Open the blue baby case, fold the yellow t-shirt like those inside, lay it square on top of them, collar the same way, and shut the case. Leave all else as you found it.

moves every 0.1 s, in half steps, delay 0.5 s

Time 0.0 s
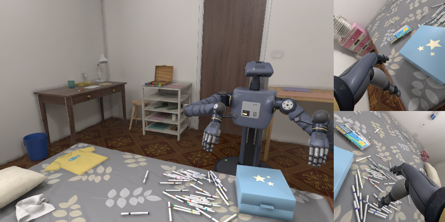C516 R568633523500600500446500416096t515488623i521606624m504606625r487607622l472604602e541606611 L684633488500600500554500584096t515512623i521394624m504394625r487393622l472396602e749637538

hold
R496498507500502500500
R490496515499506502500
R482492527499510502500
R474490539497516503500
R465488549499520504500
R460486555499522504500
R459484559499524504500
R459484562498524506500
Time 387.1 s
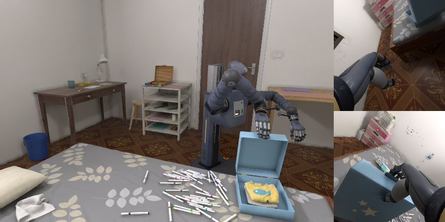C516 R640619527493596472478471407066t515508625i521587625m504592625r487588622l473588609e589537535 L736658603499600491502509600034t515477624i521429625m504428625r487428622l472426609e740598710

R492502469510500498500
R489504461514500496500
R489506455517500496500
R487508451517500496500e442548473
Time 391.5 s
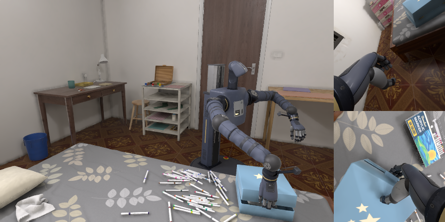C516 R625672467523570567483571431076t515501624i521594625m504591625r488593622l473586610e573595514 L736658603499600492502509600034t515477624i521429625m504428625r487428622l472426609e740598710

R508506499t500501500
R506508500500500500500t501500500e513498498
R503508500501500498500
R503508500501500498500
R500508500i500499500
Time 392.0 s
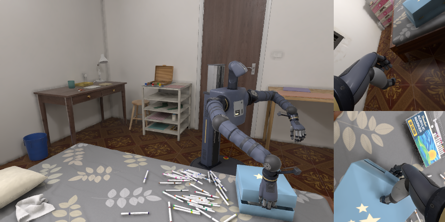C516 R625672466523570567483571431077t515500624i521594625m504591625r487594621l474585610e574596514 L736658603499600491502509600034t515477624i521429625m504428625r487428622l472426609e740598710

R501506498503500500500
R501506498t500501501
R502506501
R502504501500502500500
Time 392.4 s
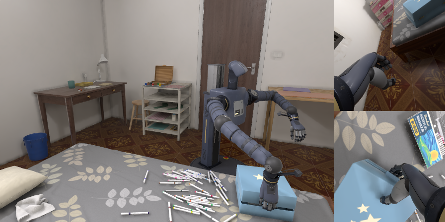C516 R626674466523569569484572433079t515500624i521596625m504593625r488595622l473586610e577597514 L736658603499600491502509600034t515477624i521429625m504428625r487428622l472426609e740598710

R500504500r499500500
R500504500501500498500i500496501l499506498
R500504500t501506501i500494501m500498500r500499500l499503499
R500504500
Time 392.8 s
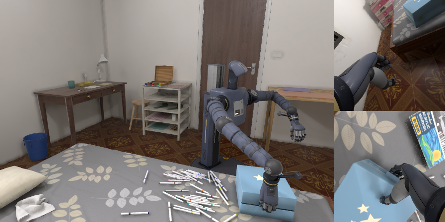C516 R626676466523568570484573434080t515499624i521596625m504593625r488595622l473586610e579598514 L736658603499600491502509600034t515477624i521429625m504428625r487428622l472426609e740598710

R502504501502500501500
hold
hold
hold
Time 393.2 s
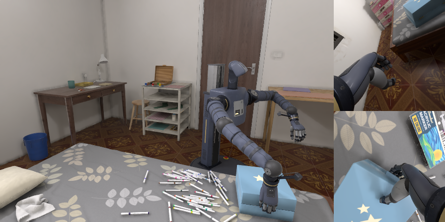C516 R626677466524567570484574435080t515499625i521595625m504593625r487595622l473589609e579599514 L736658603499600491502509600034t515477624i521429625m504428625r487428622l472426609e740598710

R500504500t500503500i500498500l500501500
Rt499500500i500500501m500500501r499500500l500501500
Rt500499500i500502500m500502500r500502500
Rt500498501i500503500m500504500r500504500l500502499
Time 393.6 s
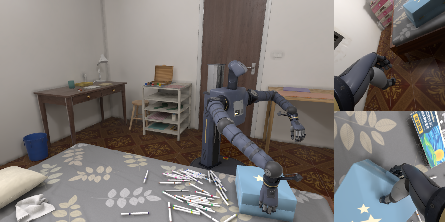C516 R626677466524566571484575436079t515500625i521594625m504592625r488595622l473587610e580600514 L736658603499600491502509600034t515477624i521429625m504428625r487428622l472426609e740598710

Rt500497500i500504499m500505499r500505500l500504499
hold
R500500500t500499500i500502500m500502500r500502500
hold
Rt501495499i500504500m500506500r500504500l500509496
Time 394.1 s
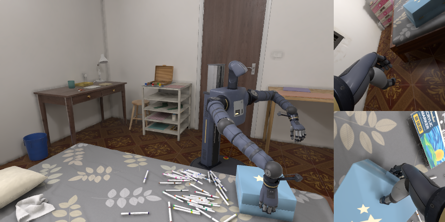C516 R626677466524566571484575436082t514497624i521596625m504593626r487596622l473588610e581600514 L736658603499600491502509600034t515477624i521429625m504428625r487428622l472426609e740598710

Rm500506500
R500498497t501495499i500505499m500508500r500506500l499512494
hold
hold
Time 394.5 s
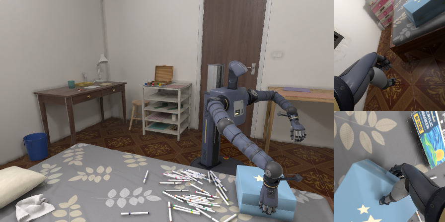C516 R626677466524566571484575435089t514494625i521600625m504597625r487600622l473590609e581600514 L736658603499600491502509600034t515477624i521429625m504428625r487428622l472426609e740598710

Rl499505497
Rt500499500
R498500499
hold
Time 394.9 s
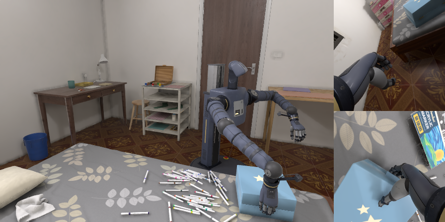C516 R626677465524566571484575435096t515489623i521605624m504605625r487606622l473598605e581600514 L736658603499600491502509600034t515477624i521429625m504428625r487428622l472426609e740598710

R500500500
hold
R500500497
R498498496497500500500
R498496493492500501500
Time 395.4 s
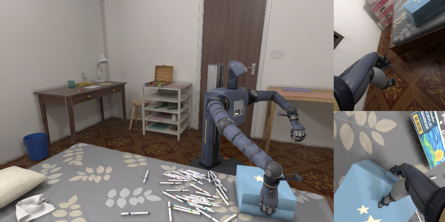C516 R626677465524566571484575435096t515488623i521606624m504606625r487607622l473601604e581600514 L736658603499600491502509600034t515477624i521429625m504428625r487428622l472426609e740598710

R497492495489500501500
R498490496487500502500
R498488499487500502500
R500482500489500504500
R500478500489500504500
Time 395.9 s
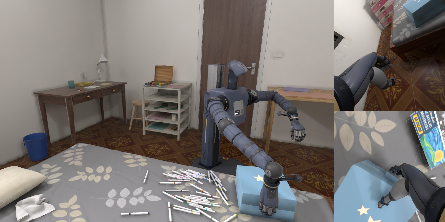C516 R626677465524567570484574435096t515488623i521606624m504606625r487607622l473601604e581600514 L736658603499600491502509600034t515477624i521429625m504428625r487428622l472426609e740598710

R502472501489500501500
R500470503489500501500
R502472504490500502500
R502468507492500503500
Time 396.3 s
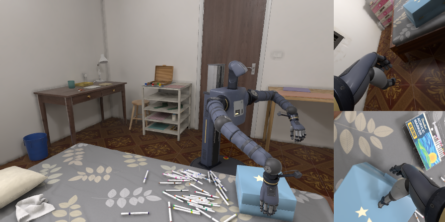C516 R625675464522574563483567428096t515488623i521606624m504606625r487607622l473601604e575595514 L736658603499600491502509600034t515477624i521429625m504428625r487428622l472426609e740598710

R503458508489500504500e476464509
R502446510483500504500e470458510
R502440513479498506500e468458512
R497442516479494506500e465466512
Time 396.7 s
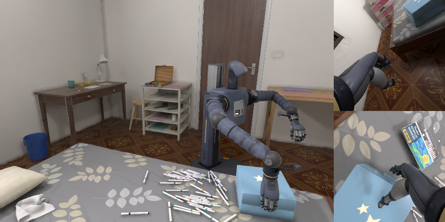C516 R626670464521579558482561423096t515488623i521606624m504606625r487607622l473601604e570591514 L736658603499600491502509600034t515477624i521429625m504428625r487428622l472426609e740598710

R490448518483486507500e463484512
R480452520486480507500e456494514
R470456525486480507500
R465456531486480507500
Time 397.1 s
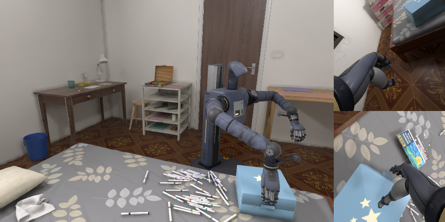C516 R626660465519586548480551416096t515488623i521606624m504606625r487607622l473601604e563582516 L736658603499600492502508600034t515477624i521429625m504428625r487428622l472426609e740598710

R460460534485480508500
R457464534486478507500
R460464534489478504500
R460464534489480501500
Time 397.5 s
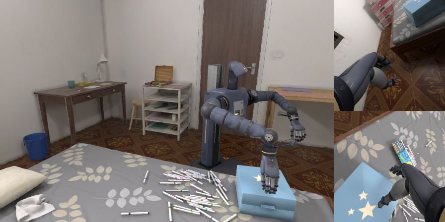C516 R624650468511592539486540409096t515488623i521606624m504606625r487607622l473601604e557580519 L736658603499600491502509600034t515477624i521429625m504428625r487428622l472426609e740598710

R460466534490480499500
R458468535491480498500
R454470537493478499500
R453470538492478501500
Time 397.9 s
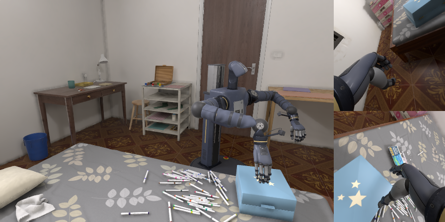C516 R614641476501596528501528404096t515488623i521606624m504606625r487607622l473601604e540580526 L736658603499600491502509600034t515477624i521429625m504428625r487428622l472426609e740598710

R453472538490480499500
R454474537491482498500
R457478534494482498500
R464484529496486499500
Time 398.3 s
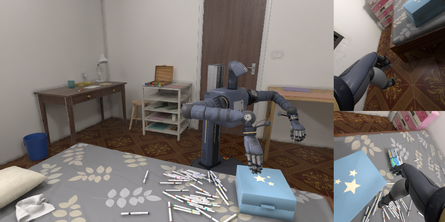C516 R605634483498598520516520403096t515488623i521606624m504606625r487607622l473601604e527586535 L736658603499600491502509600034t515477624i521429625m504428625r487428622l472426609e740598710

R473490522497490500500e481532528
R485494514497494500500e492522515
R495498506
hold
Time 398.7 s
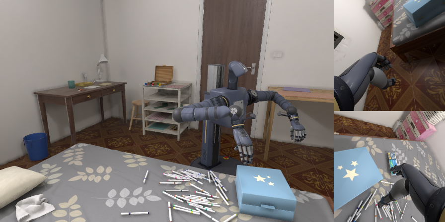C516 R594628491497599512530512405096t515488623i521606624m504606625r487607622l473601604e517596545 L736658603499600491502509600034t515477624i521429625m504428625r487428622l472426609e740598710

hold
hold
Lt500509500i500492500m500492500r500492500l500492500
Lt500517500i500483500m500483500r500485500l500483500
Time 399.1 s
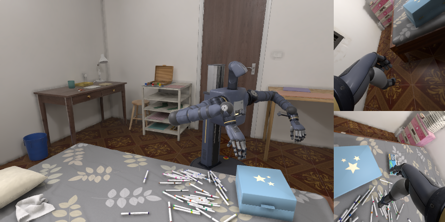C516 R590625495497600509536509407096t515488623i521606624m504606625r487607622l473601604e515601550 L736658603499600491502509600034t515477624i521429625m504428625r487428622l472426609e740598710

Lt500524500i499477500m500479500r500479500l500479497
Lt500526499i499476500m500475500r500475500l500480493
Lt500519498m500481499l501489495
Li500492499m500489499l500493496
Li500497499r500496499l499495497
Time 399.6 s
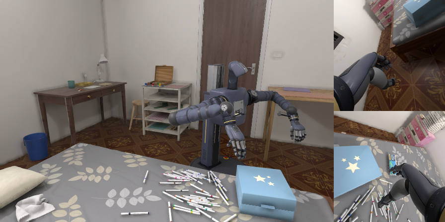C516 R590626495496600509536510407096t515488623i521606624m504606625r487607622l473601604e515600549 L736658603499600491502509600037t515479624i522427625m504427625r487426622l472424609e740598710

Lm500499500
Ll499496498
hold
hold
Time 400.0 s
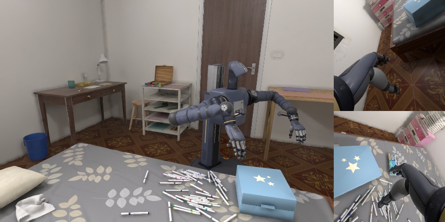C516 R590626495496600509536510407096t515488623i521606624m504606625r487607622l473601604e515600549 L736658603499600491502509600096t515510624i521397625m504396625r487396622l473399604e740598710

hold
hold
hold
hold
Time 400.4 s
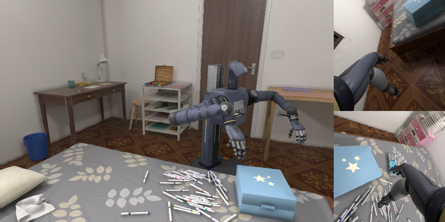C516 R590626495496600509536510407096t515488623i521606624m504606625r487607622l473601604e515600549 L736658603499600491502509600096t515512623i521396625m504394625r487394621l472396603e740598710

hold
hold
hold
hold
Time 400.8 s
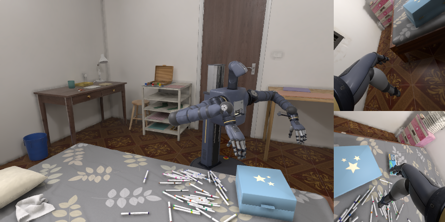C516 R590626495496600509536510407096t515488623i521606624m504606625r487607622l473601604e515600549 L736658603499600491502509600096t515512623i521396625m504394625r487394621l472395602e740598710

hold
hold
hold
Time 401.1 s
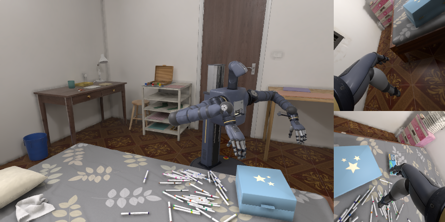C516 R590626495496600509536510407096t515488623i521606624m504606625r487607622l473601604e515600549 L736658603499600491502509600096t515512623i521396625m504394625r487394621l472395602e740598710

hold
hold
hold
hold
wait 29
done
